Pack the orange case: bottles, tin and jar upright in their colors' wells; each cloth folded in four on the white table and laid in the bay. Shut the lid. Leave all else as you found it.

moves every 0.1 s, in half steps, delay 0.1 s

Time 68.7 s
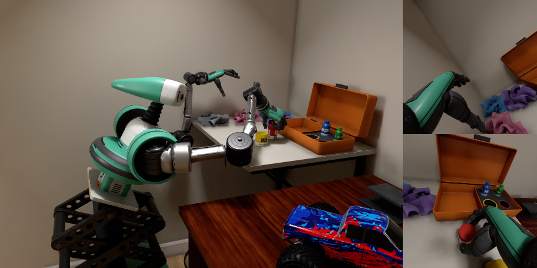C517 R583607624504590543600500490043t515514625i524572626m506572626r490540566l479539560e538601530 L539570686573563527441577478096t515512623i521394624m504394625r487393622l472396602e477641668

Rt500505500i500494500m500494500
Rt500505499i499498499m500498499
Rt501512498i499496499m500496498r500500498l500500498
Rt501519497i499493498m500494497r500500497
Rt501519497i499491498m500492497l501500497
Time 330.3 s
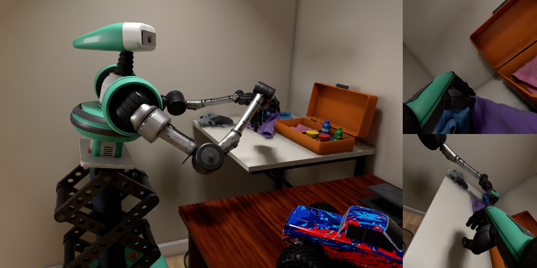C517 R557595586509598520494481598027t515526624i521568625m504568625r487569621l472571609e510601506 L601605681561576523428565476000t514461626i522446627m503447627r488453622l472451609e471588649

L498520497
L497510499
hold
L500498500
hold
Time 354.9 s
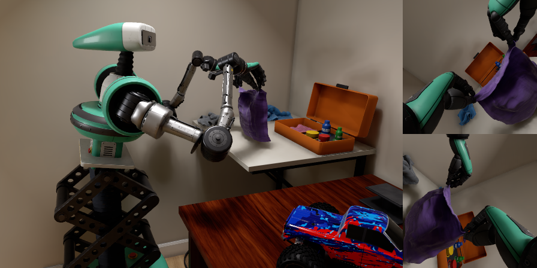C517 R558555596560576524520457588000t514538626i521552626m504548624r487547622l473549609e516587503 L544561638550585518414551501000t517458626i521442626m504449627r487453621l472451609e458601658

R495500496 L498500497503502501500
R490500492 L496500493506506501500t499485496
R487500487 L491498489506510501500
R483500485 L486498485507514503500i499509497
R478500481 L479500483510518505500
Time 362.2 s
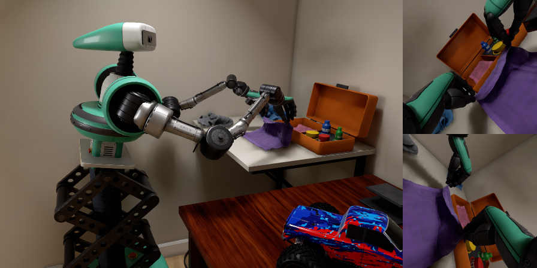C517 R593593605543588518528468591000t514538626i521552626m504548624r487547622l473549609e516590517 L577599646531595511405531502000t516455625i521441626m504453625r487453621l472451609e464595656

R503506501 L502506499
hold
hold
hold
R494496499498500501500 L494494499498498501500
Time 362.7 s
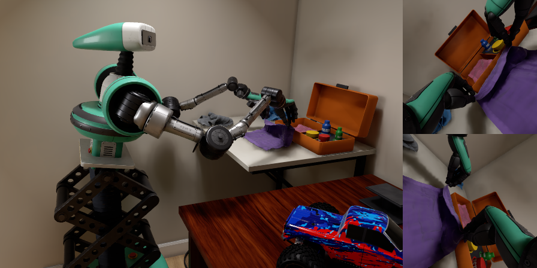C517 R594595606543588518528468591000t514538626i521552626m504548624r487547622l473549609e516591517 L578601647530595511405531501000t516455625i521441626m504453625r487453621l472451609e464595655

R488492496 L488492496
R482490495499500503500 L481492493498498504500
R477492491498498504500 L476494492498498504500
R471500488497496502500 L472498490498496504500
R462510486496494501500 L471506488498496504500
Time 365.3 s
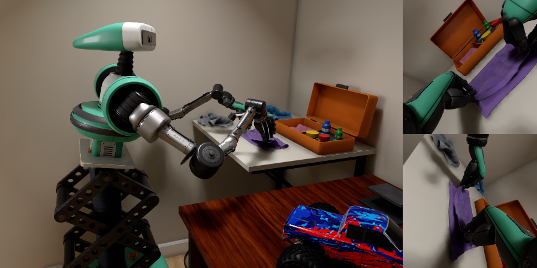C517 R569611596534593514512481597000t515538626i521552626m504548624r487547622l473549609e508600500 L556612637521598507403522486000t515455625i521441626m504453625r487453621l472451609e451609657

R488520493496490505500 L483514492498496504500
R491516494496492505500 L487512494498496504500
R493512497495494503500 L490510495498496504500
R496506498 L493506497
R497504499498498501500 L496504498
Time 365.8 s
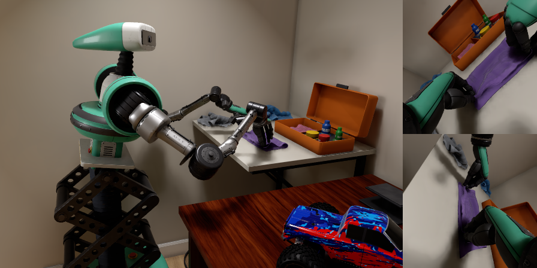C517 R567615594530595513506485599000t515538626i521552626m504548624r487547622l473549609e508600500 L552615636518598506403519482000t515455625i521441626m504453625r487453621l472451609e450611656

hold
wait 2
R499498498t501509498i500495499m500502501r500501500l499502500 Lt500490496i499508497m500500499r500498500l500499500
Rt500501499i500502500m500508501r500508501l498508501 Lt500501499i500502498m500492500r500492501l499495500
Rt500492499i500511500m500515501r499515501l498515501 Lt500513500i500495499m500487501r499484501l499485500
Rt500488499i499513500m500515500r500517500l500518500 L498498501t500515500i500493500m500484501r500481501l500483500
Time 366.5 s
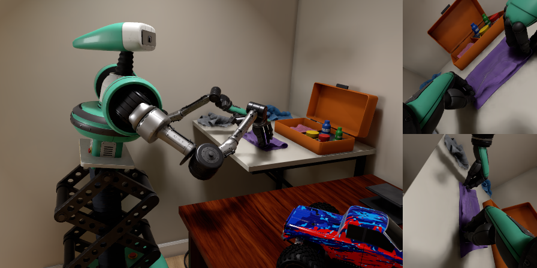C517 R567615594529595513505485599000t515539625i522554627m504550625r487549622l472551610e508600500 L552615636518598506403518482000t515455625i521441626m504451625r487451622l472450609e449611656

Rt500488499i500515499m500514500l501512499 Lt500518499i500492500m500486500r500487500
Rt500494500i500506499m500506500r501506499 Lt500510500i500496500m500492500r501494499l501493500
Ri500500499l501502499 L499500498t500504500m500497500
Rr500501500
R502498499
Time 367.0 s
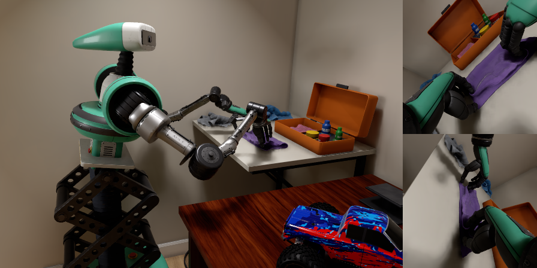C517 R567615594529595513505485599025t515527624i521568626m504567625r488566621l472568609e508600500 L552615636518598506403518482025t515473624i521433625m504433625r488433622l472432609e449611656

R501496497 L497496499
L497494499
R499494496 L496494501
R499494496 L496494501
R499494496 L496494501
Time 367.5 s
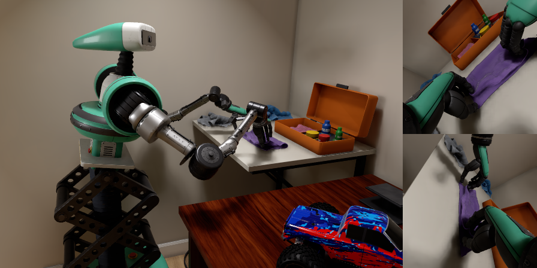C517 R567614593529595513505485599024t515527625i521566625m504567625r487567622l473569609e508600499 L551615636518598506403518482025t515473625i521433625m504433625r488433621l472432609e449611657

R499494496 L497494499
R501494494 L497494499
R501494497 L497496499
hold
hold
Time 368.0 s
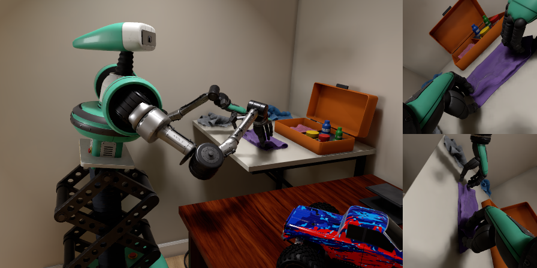C517 R567613592529595513505485599024t515527625i521566625m504567625r487567622l473569609e508600499 L551613636518598506403519482025t515473625i521433625m504433625r488433621l472432609e449611657

hold
R500476493499500503500 L501480502499496503500
R503452486499500506500 L505464504497492507500
R506446480500500507500 L508460505497490507500
R505454475501500509500 L510466505500490507500
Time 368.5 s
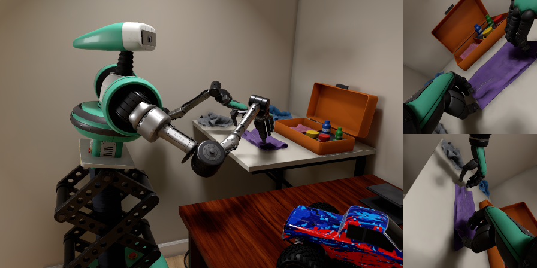C517 R567607590527595513506485599024t515527625i521566625m504567625r487567622l473569609e510598499 L551609636515599505404515478025t515473625i521433625m504433625r488433621l472432609e452609656

R508458468507498510500 L513470506501490509500
R511464462512498514500 L515474505502490511500
R514468455514498515500 L517478503505490511500e534462497
R513472451513498513500 L515480505505492511500e532458501
R513478454510498512500 L513484506504492509500e524462501
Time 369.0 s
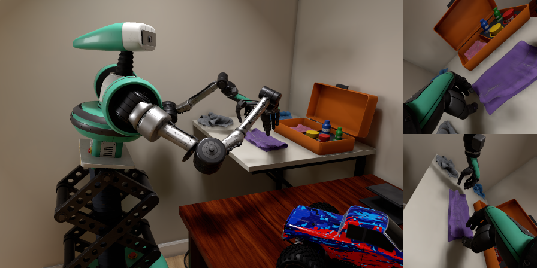C517 R570596579515596522506477597024t515527625i521566625m504567625r487567622l473569609e511594495 L555602638504600509405506469025t515473625i521433625m504433625r488433621l472432609e463599654

R511484462507498510500 L512490504503494508500e519468500
R507492474504500507500 L508494502503496505500e512476504
R505496482503500505500 L504496502502498503500e507484507
R502498492 L502498503
hold
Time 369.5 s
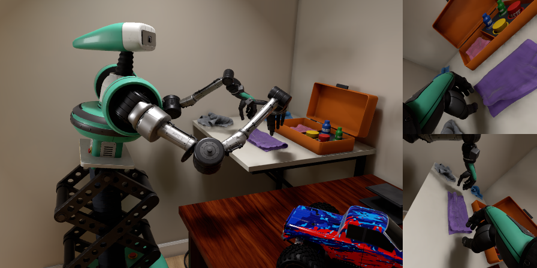C517 R572594573509596526507473596024t515527625i521566625m504567625r487567622l473569609e510593493 L557600639498599511406502466025t515473625i521433625m504433625r488433621l472432609e466593655

hold
hold
L498504497
R500500500 L496512498500502500500
L495522496502504499500
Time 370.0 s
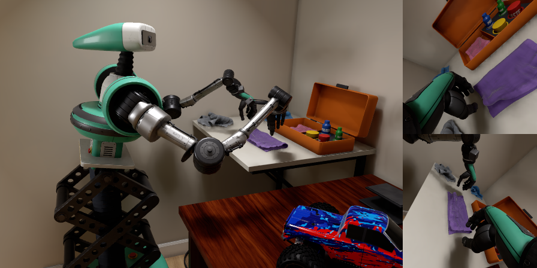C517 R572594573509596526507473596024t515527625i521566625m504567625r487567622l473569609e510593493 L557601639499599511406503466025t515473625i521433625m504433625r488433621l472432609e465594655

L494530494503506501500
L494540494504508499500
L495546496504508499500
L496542498
L499534498
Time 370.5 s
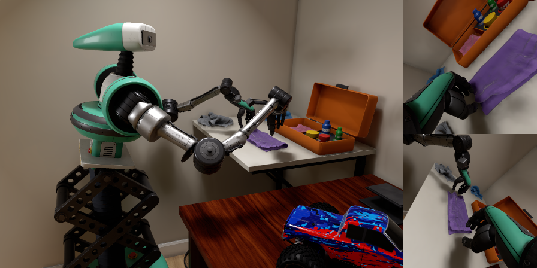C517 R572594573509596526507473596024t515527625i521566625m504567625r487567622l473569609e510593493 L556611638499599514404504472025t515473625i521433625m504433625r488433621l472432609e462598656

L499524498
L499514498
L500504500
hold
hold
Lt500496500i500503500m500503500r500502500l500503500
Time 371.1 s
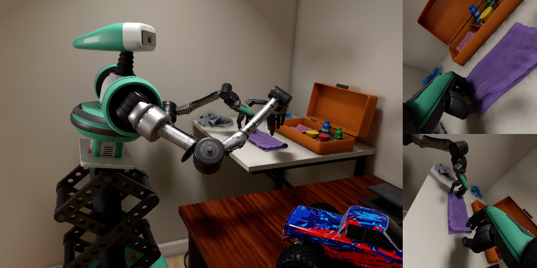C517 R572594573509596526507473596024t515527625i521566625m504567625r487567622l473569609e510593493 L556615637500599514404504472025t515473625i521433625m504433625r488433621l472432609e460601656

Lt500494500i500505500m500505500r500504500l500505500
Lt500494500i500505500m500505500r500504500l500505500
Lt500495500i500505500m500505500r500504500l500506500
Lt500495500i500505500m500505500r500504500l500506500
Lt500495500i500505500m500505500r500504500l500506500
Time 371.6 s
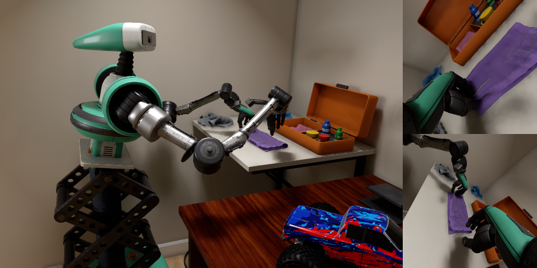C517 R572594573509596526507473596024t515527625i521566625m504567625r487567622l473569609e510593493 L556615637500599514404504472012t515466625i521440626m504440625r488438621l472438610e460601656

Lt500495500i500506500m500505500r500505500l500506500
Lt500495500i500506500m500505500r500505500l500506500
Lt499495500i500506500m500505500r500505500l500506500
Lt499493500i500507499m500505500r500505500l501506500
Lt500492499i499508498m500506500r500505500
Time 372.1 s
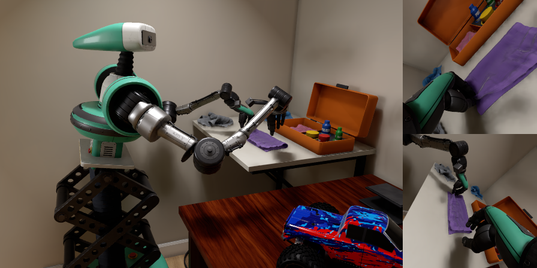C517 R572594573509596526507473596024t515527625i521566625m504567625r487567622l473569609e510593493 L556615637500599514404504472000t515461626i522446627m504448626r488446622l472449610e460601656

Lm500506500r500505500
Lt501491497i499509497m500503499r500506500
Lt501486496i499511496m500503498r500504500
Lt501485496
hold
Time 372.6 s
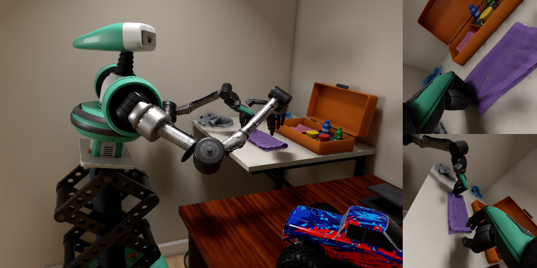C517 R572594573509596526507473596024t515527625i521566625m504567625r487567622l473569609e510593493 L556615637500599514404504472000t515459626i522446627m504453625r488453622l473451610e460601656

hold
hold
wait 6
L496496498498500501500
L492490498497500502500
L488484496494500502500
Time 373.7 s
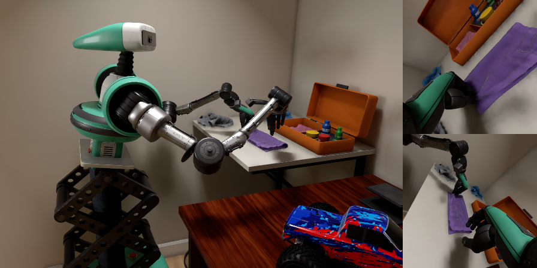C517 R572594573509596526507473596024t515527625i521566625m504567625r487567622l473569609e510593493 L555615637499599513404503472000t515459626i522446627m503453625r488453622l473451610e460601656

L485484495494500502500
L480490494494500509500
L480494494494500513500
L483498492496498512500
L487500494497498509500
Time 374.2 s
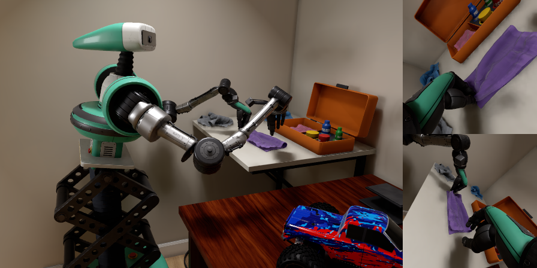C517 R572594573509596526507473596024t515527625i521566625m504567625r487567622l473569609e510593493 L550612636492599508404495471000t515459626i522446627m503453625r488453622l473451610e460600656

L490500495497500507500
L493498497498500504500
hold
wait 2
L498500501
L498502501502500499500
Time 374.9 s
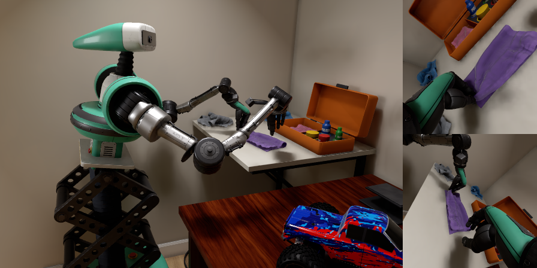C517 R572594573509596526507473596024t515527625i521566625m504567625r487567622l473569609e510593493 L549612635488599506405490471000t515459626i522446627m503453625r488453622l473451610e461600655

L498504501
L500506500503500498500
L500508500504500495500
L500508500506502494500
L501508502505502492500
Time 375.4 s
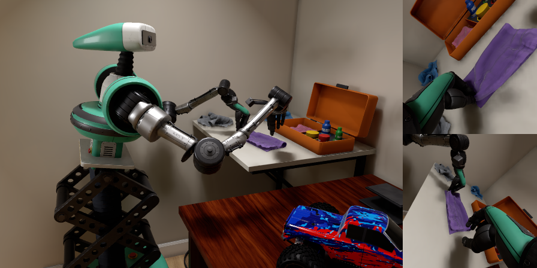C517 R572594573509596526507473596024t515527625i521566625m504567625r487567622l473569609e510593493 L549614635491599509405494471000t515459626i522446627m503453625r488453622l473451610e460601656

L503506501505500492500
L504506502503500493500
L506504501504502495500
L506504501504502495500
L504504502504500495500
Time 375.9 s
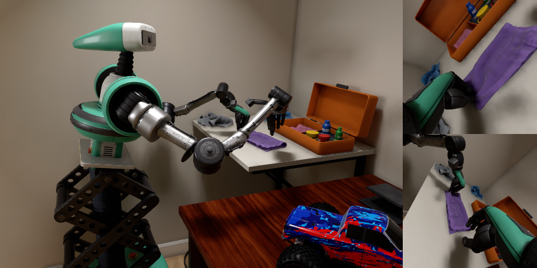C517 R572594573509596526507473596024t515527625i521566625m504567625r487567622l473569609e510593493 L550616635497599513404501472000t515459626i522446627m503453625r488453622l473451610e458603657

L502502503
L503500501501500497500
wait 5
L498500501
hold
L500500500
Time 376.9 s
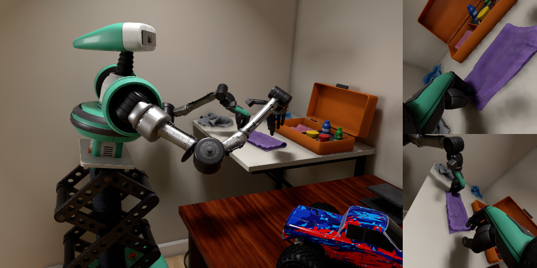C517 R572594573509596526507473596024t515527625i521566625m504567625r487567622l473569609e510593493 L551616636499599514404503472000t515459626i522446627m503453625r488453622l473451610e457603657

hold
L500500500
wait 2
Lt501489497i498510497m501500500r500498500l499499500
Lt501499499i499502499m500493501r499492501l498493501
Lt500511500i499493499m499485501r500485500l498486501
Lt501508498i499493498m500487500r500482501l500484500
Lt501513498i499488499m501486500r500489500l501488499
Lt500508499i500492500m501493500r500495500l502495499
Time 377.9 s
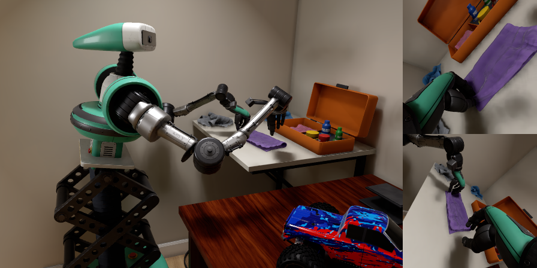C517 R572594573509596526507473596024t515527625i521566625m504567625r487567622l473569609e510593493 L551616636499599514404503472011t515466625i521440625m503439625r488437622l471436610e457603657

Lt500505500i500496500m500497500r500499499l501497499
hold
hold
L500500500
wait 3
L500502500
hold
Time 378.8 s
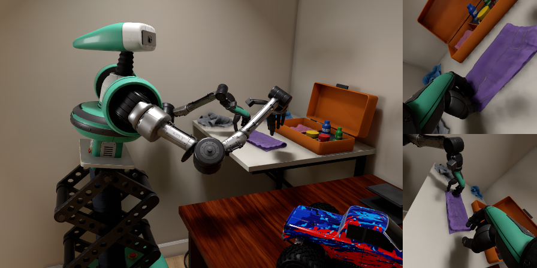C517 R572594573509596526507473596024t515527625i521566625m504567625r487567622l473569609e510593493 L551616636499599514404503472023t515472624i521434625m504434625r487434621l473432609e457603657

hold
hold
hold
L498492501500498500500t500503500i500497500m500497500r500497500l500497500
L500482500500496500500
L502470499500494500500t500502500
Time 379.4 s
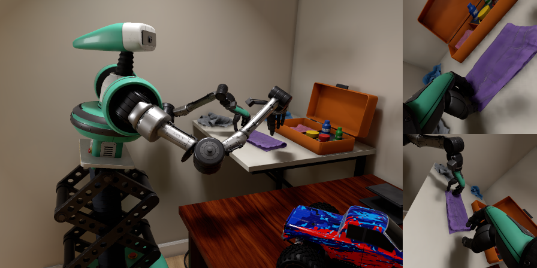C517 R572594573509596526507473596024t515527625i521566625m504567625r487567622l473569609e510593493 L551616636499599514404503471025t515473624i521433625m504433625r487433621l473431609e457603657

L503466501500490500500
L508464505498484501500
L510468505497482499500
L513476506497482499500e519478492
L515486509497484499500e514476500
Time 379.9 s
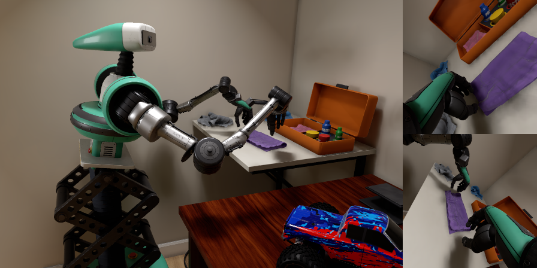C517 R572594573509596526507473596024t515527625i521566625m504567625r487567622l473569609e510593493 L553607637498599512409503458028t515475624i521432625m504432625r487431621l473429609e463598654

L512490507497490499500e509480503
L508494505499494498500e506486506
L504498502
hold
hold
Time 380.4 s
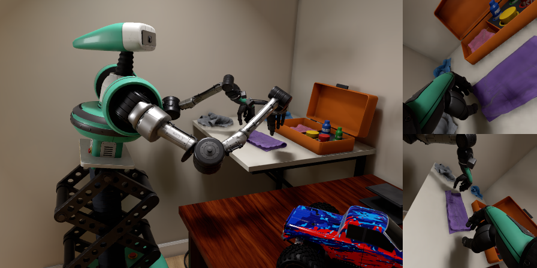C517 R572594573509596526507473596024t515527625i521566625m504567625r487567622l473569609e510593493 L555606638498599511412503453028t515475624i521432625m504432625r487431621l473429609e465595655

R500498493 L498500501500498500500
R502498484502500499500 L499502503500496500500
R505498475503500501500 L502504503500494500500
R508496468504500502500 L502506503500494500500
R512494456504500502500 L501508504500492500500
R513494446505498504500 L502512506500488500500
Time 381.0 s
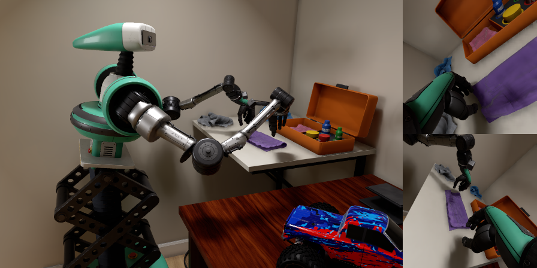C517 R573593567508596528507471595024t515527625i521566625m504567625r487567622l473569609e509592490 L556607639497599510414503449028t515475624i521432625m504432625r487431621l473429609e465595654

R513496444505498504500 L502516506500488500500
R513496444505500504500 L501518504500488500500
R512494445505500504500 L501520504500490500500e497502502
R512494445505500504500 L501522504500492500500e497500507
R511494452 L501522504e495498510
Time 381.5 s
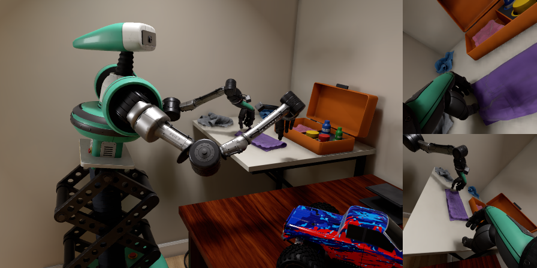C517 R577592554505594533507467594024t515527625i521566625m504567625r487567622l473569609e508591486 L556611640496599510419503441028t515475624i521432625m504432625r487431621l473429609e465596653

R508496464502498503500 L501518504e494498509
R505496475 L501512502e494500506
R505498485 L500508500
R502500492500500500500 L498504501
hold
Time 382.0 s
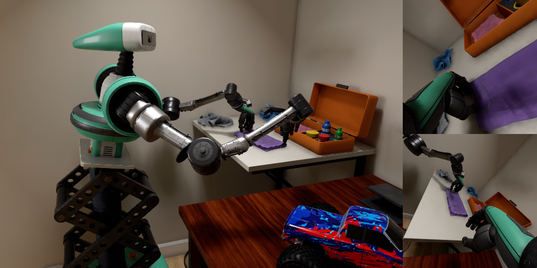C517 R579592545503594535507465594024t515527625i521566625m504567625r487567622l473569609e507590484 L556616641496599509420502440028t515475624i521432625m504432625r487431621l473429609e464595655

hold
hold
L500502500
L500504500
L500506500
L498506501
